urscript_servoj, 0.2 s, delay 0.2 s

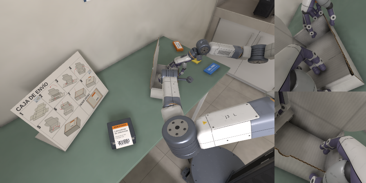R joints 38 20 -49 84 42 -57 13, 588 -13 59, -6 18 -98, 84 54 5, 60, tips 19 29 123, 24 106 124, 8 101 127, -9 39 63, -21 39 59. L joints 53 50 -73 100 67 -43 -3, 536 155 79, 2 -2 -100, -64 77 -3, 37, tips 14 -17 125, 24 -69 125, 6 -69 125, -10 -40 66, -21 -39 59. Torso joints 811. Base. Camera 185 711 764, 49 -45 -75, -68 -73 0
servoj([0.6710, 0.3422, -0.8631, 1.4671, 0.7414, -0.9878, 0.2343]) # right
rq_move(97) # right
set_thumb([0.019, 0.029, 0.123]) # right
set_index([0.024, 0.106, 0.124]) # right
set_middle([0.008, 0.101, 0.127]) # right
set_ring([-0.009, 0.039, 0.063]) # right
set_little([-0.021, 0.039, 0.059]) # right
servoj([0.9171, 0.8712, -1.2785, 1.7422, 1.1638, -0.7522, -0.0492]) # left
rq_move(157) # left
set_thumb([0.014, -0.017, 0.125]) # left
set_index([0.024, -0.069, 0.125]) # left
set_middle([0.006, -0.069, 0.125]) # left
set_ring([-0.010, -0.040, 0.066]) # left
set_little([-0.021, -0.039, 0.059]) # left
set_torso([0.811])
set_base([0.000, 0.000, 0.0000])

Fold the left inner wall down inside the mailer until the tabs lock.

servoj([0.6708, 0.3241, -0.8694, 1.3870, 0.8024, -0.9818, 0.1931]) # right
rq_move(103) # right
set_thumb([0.019, 0.031, 0.124]) # right
set_index([0.023, 0.106, 0.124]) # right
set_ring([-0.009, 0.040, 0.065]) # right
servoj([0.9177, 0.8220, -1.2970, 1.7070, 1.0681, -0.8394, 0.0853]) # left
rq_move(255) # left
set_thumb([0.018, -0.051, 0.114]) # left
set_index([0.022, -0.055, 0.121]) # left
set_middle([0.005, -0.055, 0.119]) # left
set_ring([-0.010, -0.040, 0.063]) # left
set_little([-0.021, -0.039, 0.057]) # left
set_torso([0.810])
set_base([0.000, 0.000, -0.0005])
